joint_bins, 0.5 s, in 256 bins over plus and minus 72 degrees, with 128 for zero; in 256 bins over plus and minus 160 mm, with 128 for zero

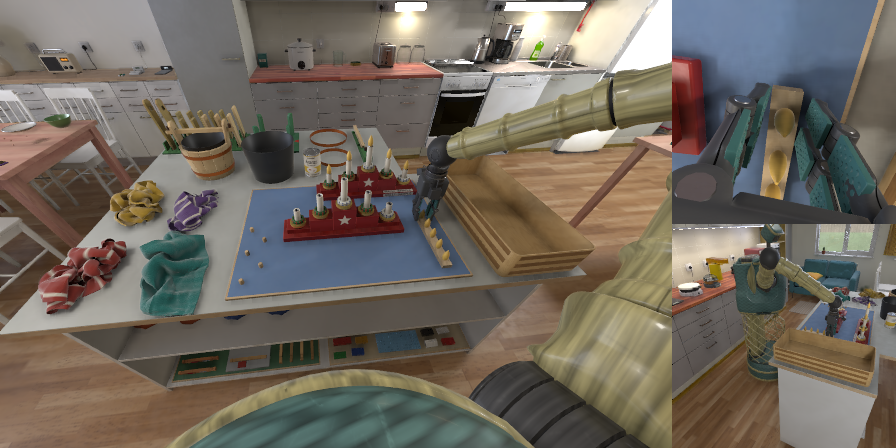R joints 153 54 1 109 -65 -54 -137, 628 -537 45, 1 0 -100, -38 -92 0, 36. Torso joints 558. Base. Head -20 43. Camera 128 -30 592, 69 -25 -68, -34 -94 0

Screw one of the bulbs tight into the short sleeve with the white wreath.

129 128 128 128 129 127 127 23 128 128 128 128 128 128
